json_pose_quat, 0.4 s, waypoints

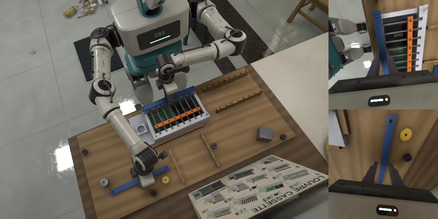R 638 -329 39, -1 -29 -96, 100 -1 -1, 44. L 356 -58 101, 0 0 -100, 100 0 0, 23. Base. Camera 842 -220 1006, -43 12 -89, 39 92 -7
{"right": {"position": [0.638, -0.329, 0.039], "rotation": [0.102, 0.701, 0.698, -0.108], "gripper": 0.044}, "left": {"position": [0.356, -0.058, 0.101], "rotation": [0.001, -0.707, -0.707, 0.000], "gripper": 0.023}, "base": [0.000, 0.000, 0.000]}

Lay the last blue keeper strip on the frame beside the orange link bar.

{"right": {"position": [0.638, -0.329, 0.028]}, "left": {"position": [0.356, -0.058, 0.085], "gripper": 0.018}}
